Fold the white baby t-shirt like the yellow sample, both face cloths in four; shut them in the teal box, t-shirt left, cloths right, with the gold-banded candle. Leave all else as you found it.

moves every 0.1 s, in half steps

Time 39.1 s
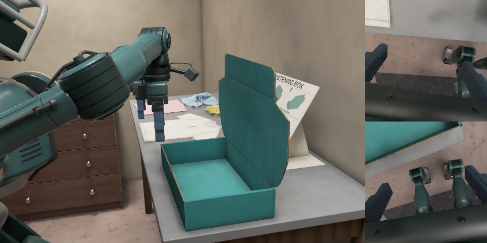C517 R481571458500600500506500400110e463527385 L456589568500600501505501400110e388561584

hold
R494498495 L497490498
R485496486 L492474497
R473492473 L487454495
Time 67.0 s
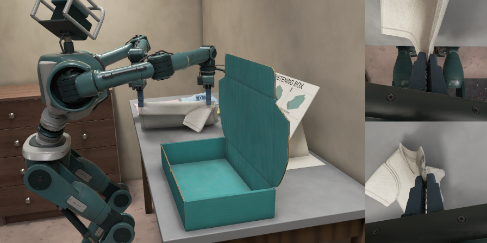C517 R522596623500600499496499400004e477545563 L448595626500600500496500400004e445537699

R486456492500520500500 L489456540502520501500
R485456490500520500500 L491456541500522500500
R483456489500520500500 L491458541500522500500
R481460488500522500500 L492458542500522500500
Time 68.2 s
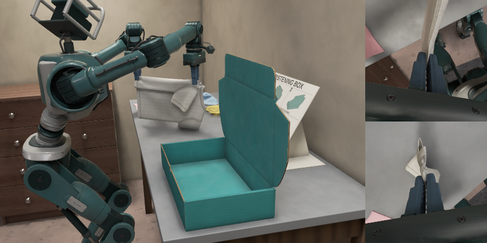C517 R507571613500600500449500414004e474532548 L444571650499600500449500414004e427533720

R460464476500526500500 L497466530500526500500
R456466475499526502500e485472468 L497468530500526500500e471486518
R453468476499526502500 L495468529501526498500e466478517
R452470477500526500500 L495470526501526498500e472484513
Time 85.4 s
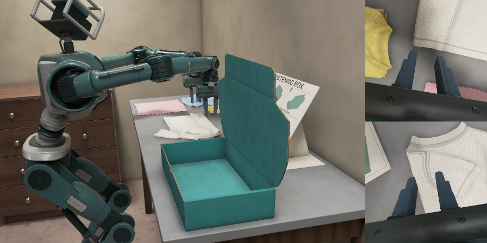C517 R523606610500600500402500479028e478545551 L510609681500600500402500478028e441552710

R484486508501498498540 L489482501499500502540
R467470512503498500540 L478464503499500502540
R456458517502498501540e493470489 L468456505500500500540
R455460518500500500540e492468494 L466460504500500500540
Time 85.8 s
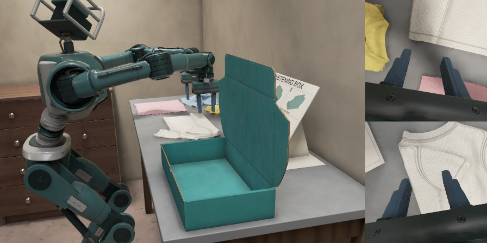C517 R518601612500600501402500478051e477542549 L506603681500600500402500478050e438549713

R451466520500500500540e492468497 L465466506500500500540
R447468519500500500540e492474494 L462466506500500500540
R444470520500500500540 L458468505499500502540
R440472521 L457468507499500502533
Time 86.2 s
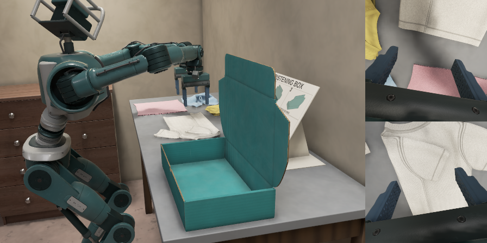C517 R507594616501600501402501478087e475536548 L498596682500600500402500478086e433546719

R436474523 L454472507
R432478525 L449474506
R426484526 L444478507e461486530
R426488526 L444480507
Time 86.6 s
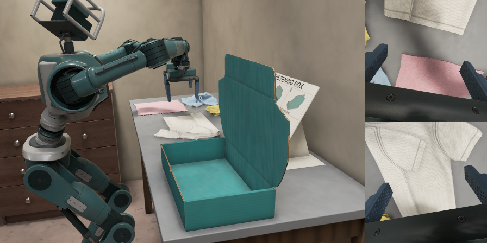C517 R493590621501600501402501478109e474532548 L487591683500600500402500479110e426544725

R437492522 L452486506
R454498517 L466492504
R474500510 L482496504
R490500503
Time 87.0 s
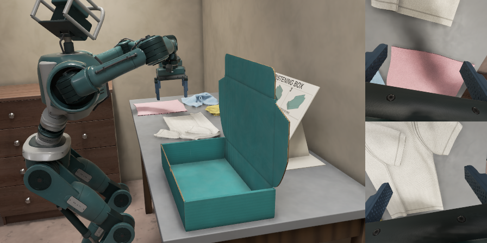C517 R482589625501600500402501478109e473530550 L480588684500600500402500478110e420543729

hold
hold
hold
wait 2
R502498501
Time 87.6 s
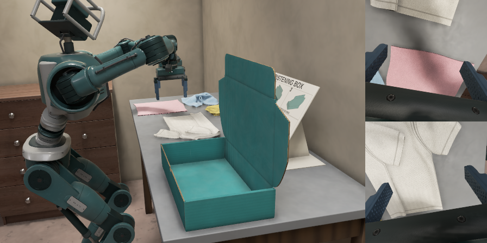C517 R482589625500600500402501478109e473530549 L480588684499600500402499479110e421543728

hold
hold
hold
R491508493500500500460 L496508492500500500460
R482518484500500500460 L492520484500500500460
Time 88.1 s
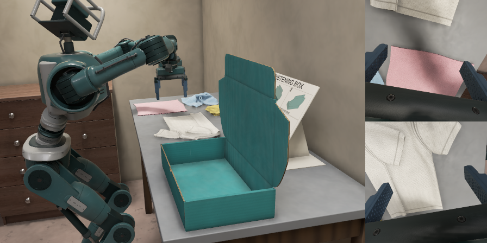C517 R482589624500600500402501478104e473530549 L479589684500600500402499478106e421543728

R471528475500500500460 L487532475500500500460
R465536470499500502460 L485540470500500500460
R465542470499500502460 L485544470500500500460
R467544471500500500460e500508474 L487546472500500500460
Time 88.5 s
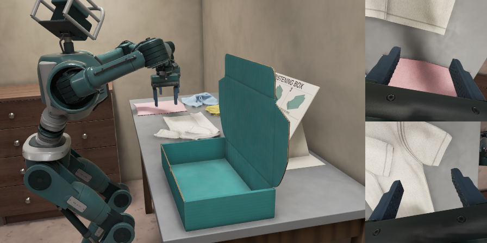C517 R475596619500600500402500478068e473532544 L477597678499600500402499478070e422546728

R469546475500500500463e500508480 L487548475501500498460
R472546478 L487548477498500499468
R478548483 L491548483
R481548485 L494550485500500500500
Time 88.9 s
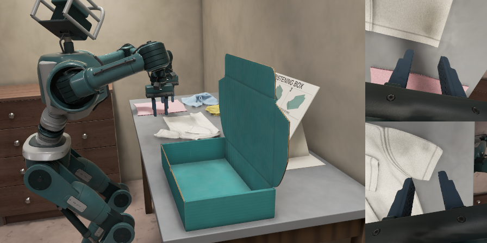C517 R470606614500600500402500478032e474535540 L474606674500600500402500478034e423550728

R485550486 L494550488e509516495
R490552490 L495550491e504510498
R492554494 L495552493e503514500
R494554495 L497550495e503520500
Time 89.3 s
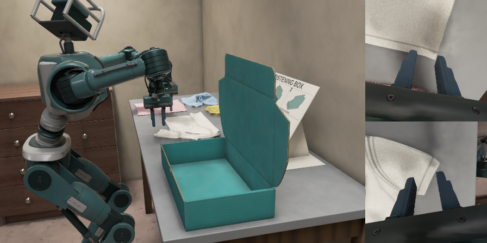C517 R467615612500600500402500478031e475540540 L473616671500600500402500478029e425553727

R497546498 L498542496
R498536499 L498532499
R500516500e503502510 L501516498
L500506500
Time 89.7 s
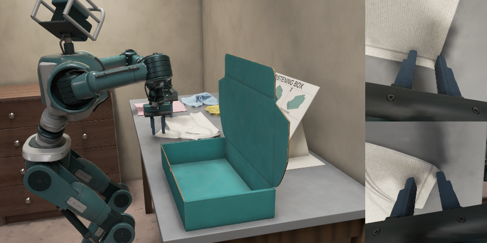C517 R467624611500600500402500478031e476544541 L473624671500600500402500478029e425556727

R500500500
hold
hold
hold
R500500500 L500502500
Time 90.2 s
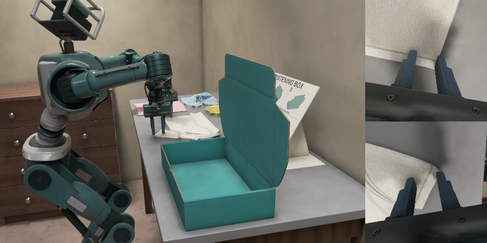C517 R467624611500600500402500478031e476543541 L473624671500600500402500478029e425556727

R500502500 L500504500
R500506500 L500506500
R500508500 L500506500
R500506500 L500506500
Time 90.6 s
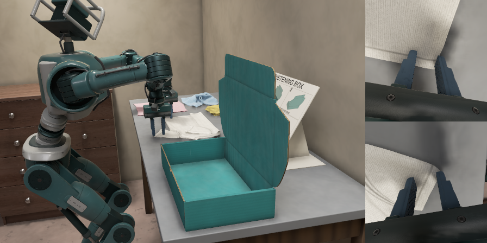C517 R467625611500600500402500478031e476544541 L473625671500600500402500478029e425556727

R500506500 L500506500
hold
R500504500 L500504500
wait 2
R500504500499500502490 L500504500500500500490
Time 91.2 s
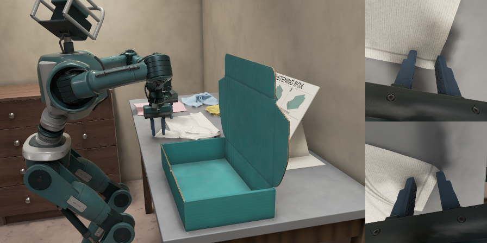C517 R467625611500600500402500478031e476544541 L473625671500600500402500478028e425557727

R500506500499500502490 L500504500500500500490
R500506500500500500490 L500506500500500500490
R500506500500500500490 L500506500500500500491
R500506500500500500490 L500506500500500500493
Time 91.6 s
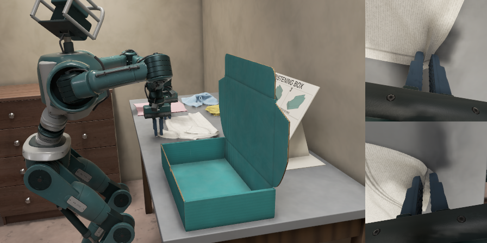C517 R467625611500600500402500478011e476544541 L473625671501600500402501478007e425557727

R500506500500500500494 L499506502499500502495
R498506499500500500494
hold
L499506502502500501500
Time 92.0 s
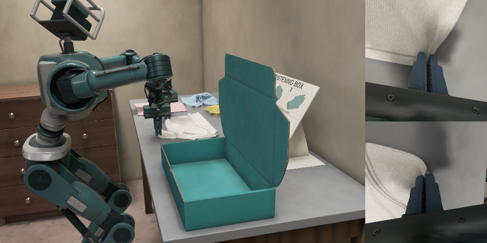C517 R467625611501600500402501478003e476544541 L473625671501600499402501478004e425557727

hold
L499508502502500501490
hold
L499506502
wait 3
L499508502
hold
hold
L499506502
hold
R501506498499500502500
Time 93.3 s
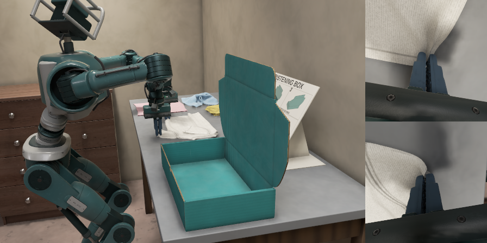C517 R467625611501600500402501478003e476544541 L473625671501600500402501478004e426557727

L499508502
hold
hold
L499506502
hold
hold
L499508502
hold
hold
hold
hold
L499506502
hold
hold
L499508502
hold
hold
hold
hold
R500508500 L499506502
hold
R498506499
L499508502
hold
hold
hold
L499506502
hold
hold
L499508502
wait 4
R501498498 L499504502499500502500
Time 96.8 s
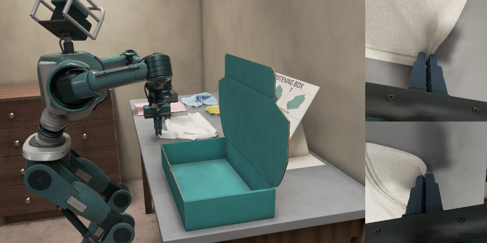C517 R467625611500600500402500478003e476544541 L473625671501600500402501478004e426557727

R501488498 L499500502
R504476501 L500498500
R509466502 L500494500
R515464504 L503492500
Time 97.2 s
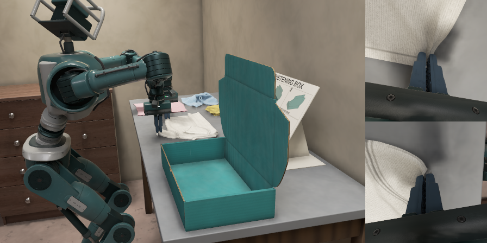C517 R467622611500600500402500478003e476542540 L473625671500600500402500478003e425557727

R518466504 L504492501
R522468504 L506492502
R526470505 L506492502
R531472506 L506494502
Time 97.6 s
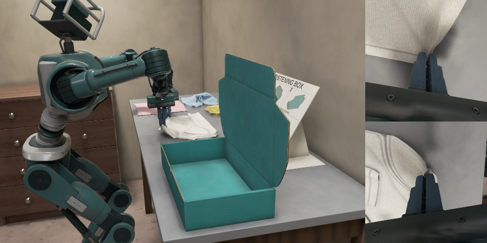C517 R472614612500600500402500478003e475539540 L474623671500600500402500478003e426556727

R533474506 L507496501
R537478508 L509496502
R539480508500500500500 L509496502
R541484509 L509496502
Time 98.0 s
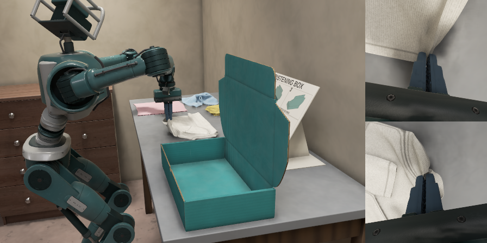C517 R479609614500600500402500478003e475538541 L476622672500600500402500478003e426556726

R544486509 L509496502
R544490509 L510496503
R545494510 L510498503
R547498509 L509500502
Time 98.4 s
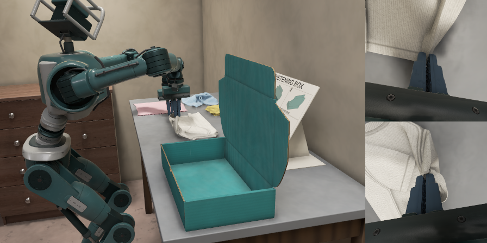C517 R489607616500600500402499478003e476539543 L478621672500600500402500478003e427555726

R547502509 L509500502
R544506509e504506518 L509500502
R544508509e504506521 L510502503
R542512508e504510521 L510502503
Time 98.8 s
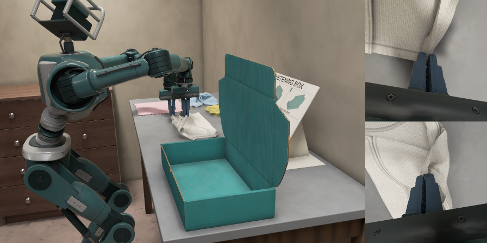C517 R498608618499600500402499478003e476541547 L479621672500600500402500478003e428555725

R541516509e504512521 L509504502
R539520508 L509504502
R535522507 L509504502
R532526505 L506504502
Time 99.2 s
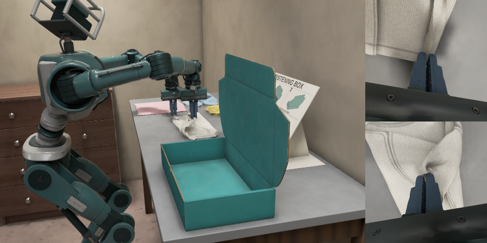C517 R506611620499600500402499478003e477544552 L481622673500600500402500478003e428556724

R528528507 L504504501
R523530506 L504506501
R519532505 L504508501
R516534502 L504508501
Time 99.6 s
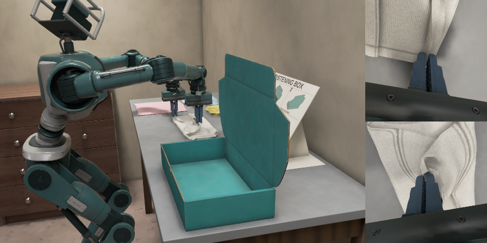C517 R511617621499600500402499478003e478548555 L482623673500600500402500478003e429556724

R512534501 L503506500
R507528501 L502506501
R503520500 L502506501
R500510500
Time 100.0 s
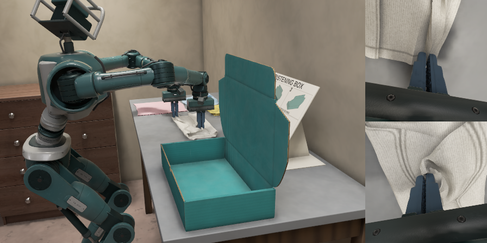C517 R513623621500600500402500478003e478552556 L483624673500600500402500478004e429557724

hold
hold
R502498501 L500498500
R504496501 L503496500
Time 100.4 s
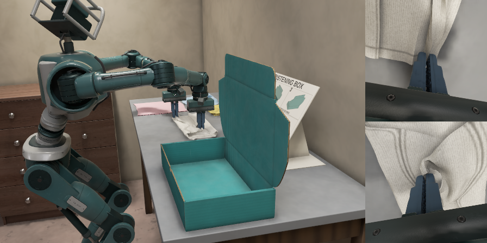C517 R513623621500600500402500478003e478552557 L483624673500600500402500478004e429557724

L504496501
R504498501 L506498502
hold
hold
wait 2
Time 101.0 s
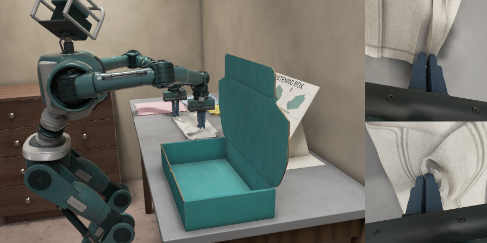C517 R513623622500600500402500478003e478552557 L484624674500600500402500478003e429557724

R503502500500500500519 L503500500500500500518
R504502501 L507500501
R506500502 L507500501
R506500502 L506502502
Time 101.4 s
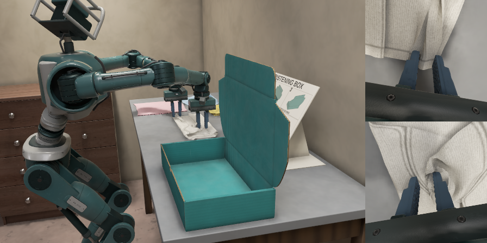C517 R514623622500600500402500478022e478552558 L485624674500600500402500478021e430557723

R504500501
L503500500
hold
hold
R504500501 L503500500
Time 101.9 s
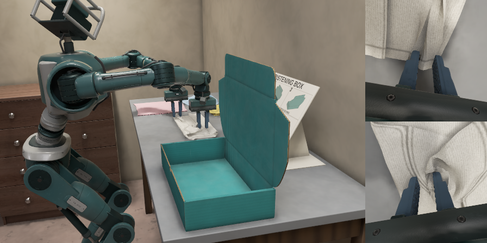C517 R515623622500600500402500478022e478552558 L485624674500600500402500478021e430557723

R509500502 L506500502
R513500503 L510502503
R516500502 L513502503
R518502504 L514500501
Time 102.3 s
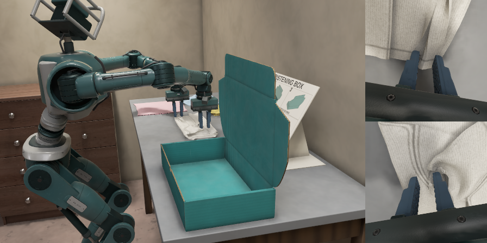C517 R517623622500600500402500478022e478553560 L487624674500600500402500478022e431557722

R519502505 L515500504
R519500505 L515500504
R519498505 L515500504
R520500503 L516500502
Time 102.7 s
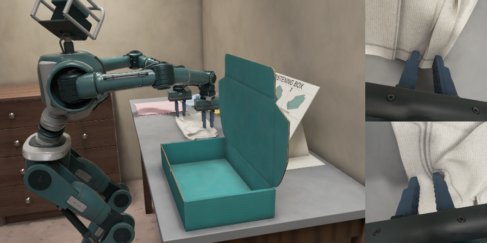C517 R521623623499600500402499478022e478554563 L490624675500600499402500478022e432557721

R520500503 L516500502
R518500504 L515498504
R518500504 L515498504
R515500504 L512498501
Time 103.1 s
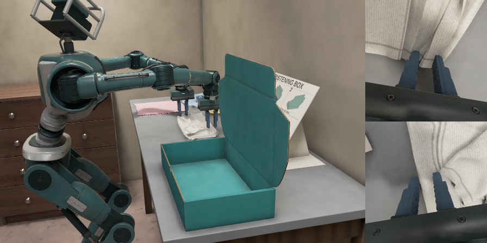C517 R525623624499600500402499478022e477556567 L493624676500600499402500478021e434558719

R512498501 L509500502
R506498502
R502500501
hold
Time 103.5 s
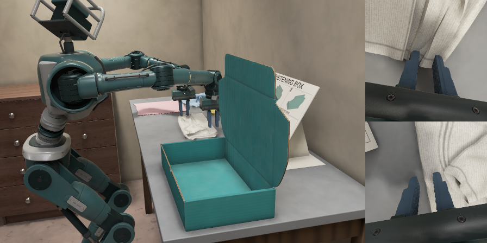C517 R526623625500600500402500478022e477556569 L494623676500600499402500478021e434558719

hold
R500478500 L500498500
R500456500500498500500 L500496500
R492444497500488500500 L500494500
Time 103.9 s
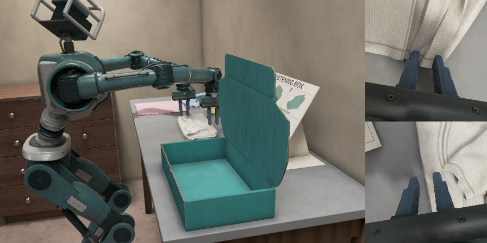C517 R527619624500600500402500478022e477554569 L494623676500600500402500478021e434558719

R483448492500476500500 L500494500e502488497
R474452485500468500500 L500494500e501488498
R464458482500466500500 L500494500e500496500
R459468478500464500500 L500494500
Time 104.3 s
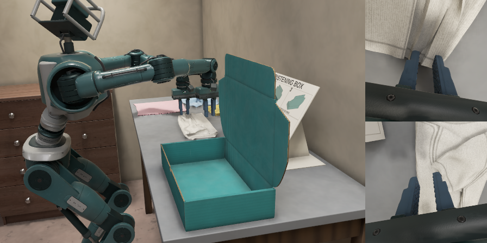C517 R521609622500600500409500459022e478547561 L494622676500600500402500478021e434556719

R459476481500464500500 L500494500
R465480483497466498500 L500492500
R468482485497466495500 L498492499
R470484487497466495500 L497494500
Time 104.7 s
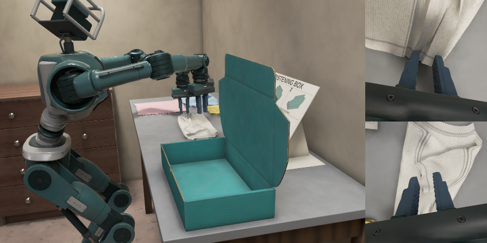C517 R514604618503600499422501437022e477543552 L494620676500600499402500478021e434556719

R471484485498466493500 L497494500
R471486488498466493500e493476474 L497494500
R474486487497468495500e493480477 L497494498
R483492492497480498500
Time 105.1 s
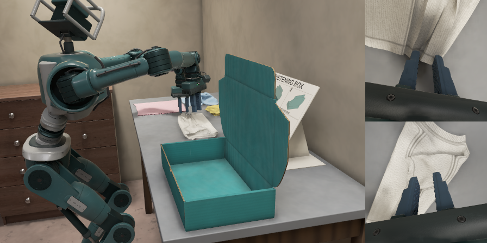C517 R508601615508600498440504420022e476539546 L494619676500600500402500478021e434555719

R494498498498492499500
hold
hold
R489494494500486497503 L497500500502500501478
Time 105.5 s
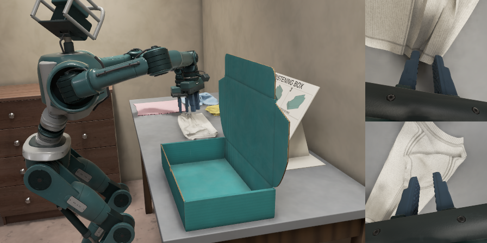C517 R507601615509600498443504418022e476539546 L494619676500600500402500478021e434555719

R477490490499472494500 L494500501
R471488488498464493500
R471488488496464492500 L496498499500500497500
R473490489496466492500 L496500499
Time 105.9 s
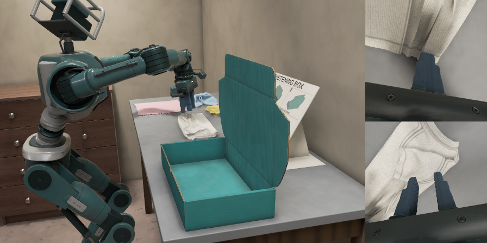C517 R502599612514599499463505407025e475537540 L493619676500600500402500478000e433555720

R475490490497466495500 L494500501
R475492490497466495500 L494500501501500498500
R475492490498466493500 L494500501
R476494491496466492500 L494500498
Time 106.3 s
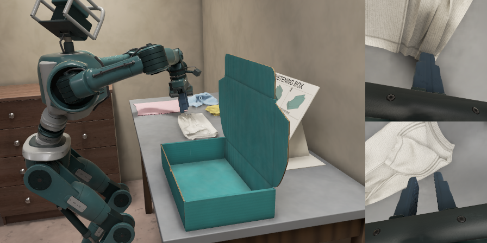C517 R497597610519598501487504401025e473536536 L492619676501600501402502479000e432555721

R477494494496466492500 L493500499501500498500
R477496494498466493500 L493500499
R477496494497466495500 L493500499500500497500
R482498496497472495500e494492488 L496500499
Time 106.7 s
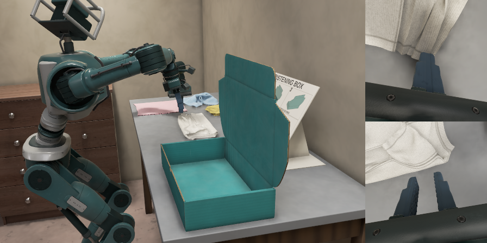C517 R492596609524597505512502401025e472535532 L490619675503600501402503479000e431555722

R488500499498480496500 L497500500
R494500498500490497500 L497500500
hold
hold
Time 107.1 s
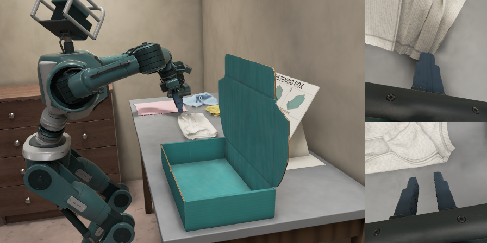C517 R490596608525597506521500402025e471534530 L490619675503600501402503478000e431555722

hold
L499506502
L498512503
L496516502
L497516500
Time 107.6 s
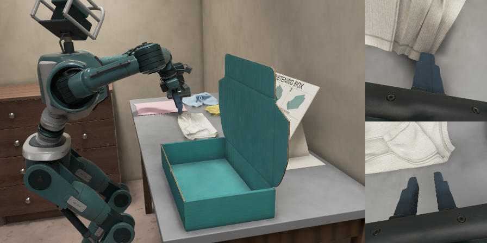C517 R490596608525597506521500402025e471534530 L489621676503600501402503478000e431556722

L497514500
L497514500
hold
hold
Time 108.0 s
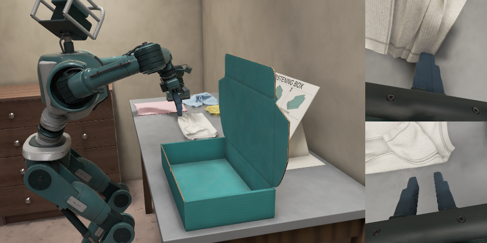C517 R490596608525597506521500402025e471534530 L489624676503600501402503478000e431557723

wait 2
L500502500
hold
L500504500
hold
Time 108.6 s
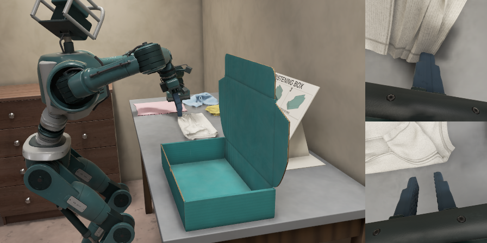C517 R490596608525597506521500402025e471534530 L489624676503600501402503478000e431557723

hold
hold
L500502500500500500540
L500502500500500500540
L500500500500500500540
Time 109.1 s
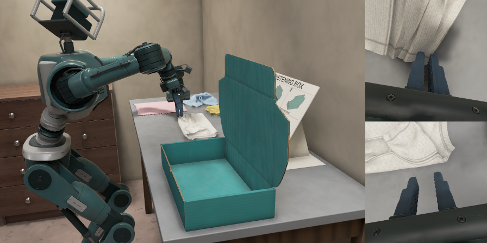C517 R490596608525597506521500402025e471534530 L489624676503600501402503478012e431557723

L500500500500500500540
L500500500500500500540
L500500500500500500532
hold
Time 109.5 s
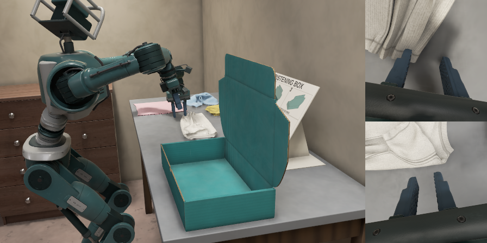C517 R490596608525597506521500402025e471534530 L489624676503600501402503478048e431557723

hold
hold
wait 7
L500492500500500500515
L500482500
